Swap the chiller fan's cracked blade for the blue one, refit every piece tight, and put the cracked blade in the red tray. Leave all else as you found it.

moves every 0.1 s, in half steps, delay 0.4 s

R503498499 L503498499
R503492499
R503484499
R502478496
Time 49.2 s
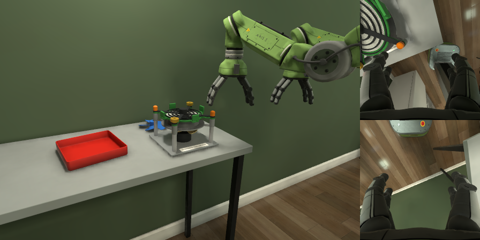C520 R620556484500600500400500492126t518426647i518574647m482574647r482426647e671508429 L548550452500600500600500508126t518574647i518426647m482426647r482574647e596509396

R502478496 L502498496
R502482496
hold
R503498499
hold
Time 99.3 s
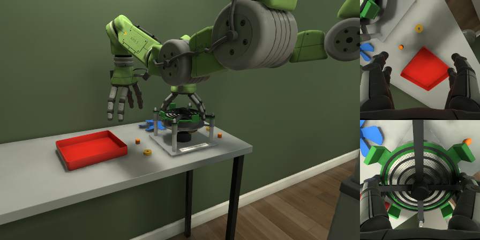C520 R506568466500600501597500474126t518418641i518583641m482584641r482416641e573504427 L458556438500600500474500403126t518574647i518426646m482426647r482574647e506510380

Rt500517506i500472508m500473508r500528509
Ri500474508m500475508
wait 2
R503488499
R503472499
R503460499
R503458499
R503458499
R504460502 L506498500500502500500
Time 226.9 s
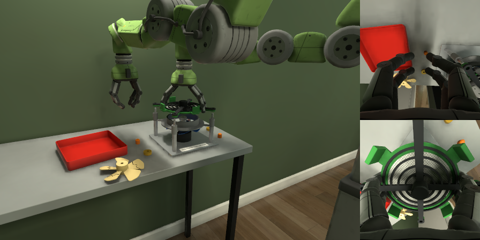C520 R506561466500600500597500474126t518420642i518581642m482582641r482418641e574502427 L452556461500600500586500551024t518520646i518480646m482480646r482520646e497487398

Ri501476508m501475509r501519507
Ri501476508m501475508r501519507
Ri501476508m501475508r501518507
R501502498i501476508m501475508r501518507
R501508498i501476508m501475508r501519507
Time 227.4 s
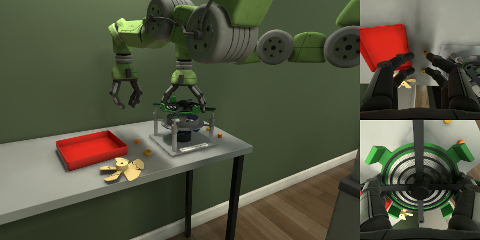C520 R506561466500600500596500474126t518420642i518581642m482582642r482418641e574502428 L452556461500600500586500551024t518520646i518480646m482480646r482520646e498487398

R501510498i501476508m501475508r501519507
R503510499i501476508m501475508r501519507
R503508499i501476508m501475508r501519507
R503510499i501476508m501475508r501519507
R503510499i501476508m501475508r501519507
R503510499i501476508m501475508r501519507
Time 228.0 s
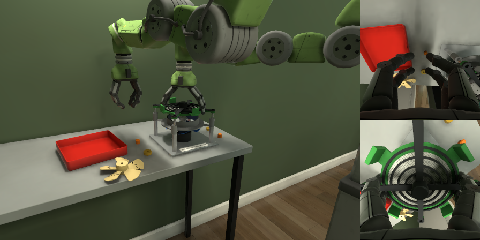C520 R506563466500600500596500474126t518419642i518581642m482582642r482418641e573503428 L452556461500600500586500551024t518520646i518480646m482480646r482520646e498487398

R503508499i501476508m501475508r501519507
R503508499i501476508m501475508r501519507
R503508499i501476508m501475508r501519507
R503510499t500514505i501483506m501483506r501513505
R503508499t500504502i500495502m500495502r500504502
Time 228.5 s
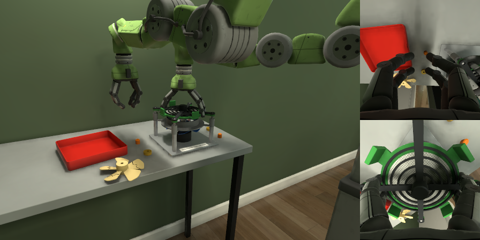C520 R506566466500600500596500474126t518419642i518581642m482582642r482418641e573505428 L452556461500600500586500551024t518520646i518480646m482480646r482520646e498487398

Rt500499500i500501500m500501500r500499500
Rt500499499i500501499m500501499r500498499
Rt500499499i500502499m500502499r500498499
Rt500498498i500502498m500502498r500498498
Rt500493495i500506495m500506495r500493495
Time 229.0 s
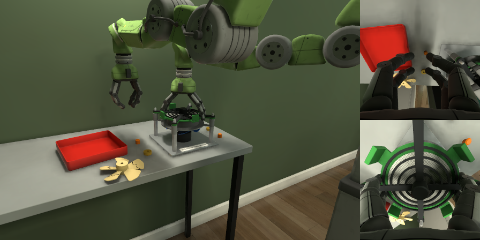C520 R506568466500600500596500474126t518419642i518582641m482583641r482418641e574506428 L452556461500600500586500551024t518520646i518480646m482480646r482520646e498487398

Rt500489492i500510493m500510493r500489493
Rm500508494r500492494
Rr500496497
R503496499t500499499m500502499r500499499 L507498494
R503484499 L519498480
R503472499 L535498462500502500500
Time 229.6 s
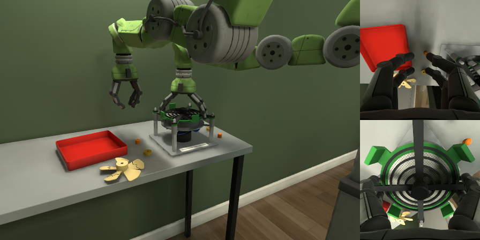C520 R506568466500600500596500474126t518407634i518592635m482592635r482407634e574506428 L452556461500600500586500551024t518520646i518480646m482480646r482520646e498487398

R503462499 L553500439500506500500
R506456500500498500500 L565504425500510500500
R514450508500492500500 L568520422500512500500
R523450518500486500500 L565540425498512499500
R529462525500482500500 L555562438498512499500
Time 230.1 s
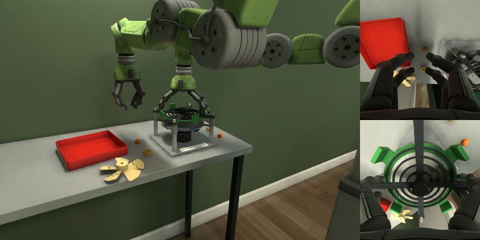C520 R506564466500600500596500474126t518406633i518594634m482594634r482406634e574504428 L458556454500600500587500549024t518520646i518480646m482480646r482520646e503490391

R528478527500480500500t500502502i500496502m500497502r500504503 L543580453499512497500
R526490526500478500500t500507506i500491506m500491506r500509506 L528594468498512499500
R523492522500478500500t500510508i500488508m500488508r500512508 L517594479500510500500
R522494520501478498500t500511508i500488508m500489507r500511508 L511576489500506500500
R522494520501478498500t500511507i500489507m500488507r500512507 L507552494
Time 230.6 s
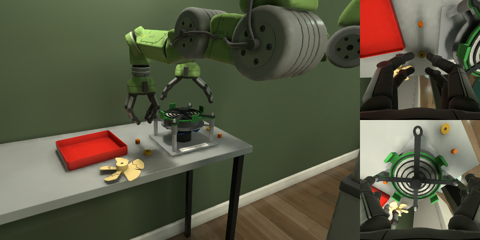C520 R511553471500600500599500486126t518407633i518594634m482594634r482406634e576499429 L472568437500600500592500540024t518520646i518480646m482480646r482520646e516498374

R525496519500478500500t500510506i500489506m500489506r500512506 L503524499
R524496521500478500500t500509504i500490504m500490505r500513504 Le506558491
R525496519500478500500t500507502i500490502m500491502r500510502 L501498498
R524496521500478500500t500506501i500490501m500490501r500511501
R524498521500480500500t500505500i500487500m500487500r500512500
